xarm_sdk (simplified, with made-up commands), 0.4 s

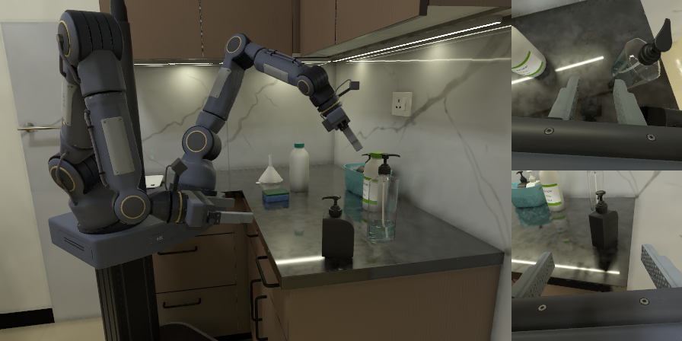R 426 -43 158, 46 86 -21, 88 -47 0, 101. L 532 366 255, 51 26 -82, 45 -89 -1, 39. Base. Camera 905 -579 411, -60 76 -22, 79 62 -3
right.set_servo_cartesian([426.3, -43.1, 157.9, -179.8, -77.8, 61.7])
right.set_gripper_position(778)
left.set_servo_cartesian([531.5, 365.7, 254.7, -179.4, -35.0, 26.3])
left.set_gripper_position(299)
base.move(0.0, 0.0, 0.0)

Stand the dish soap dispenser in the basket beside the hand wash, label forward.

right.set_servo_cartesian([426.0, -42.7, 158.1, -180.0, -77.8, 61.9])
left.set_servo_cartesian([531.0, 366.1, 255.0, -179.4, -35.1, 26.3])
base.move(1.6, 14.0, -6.7)
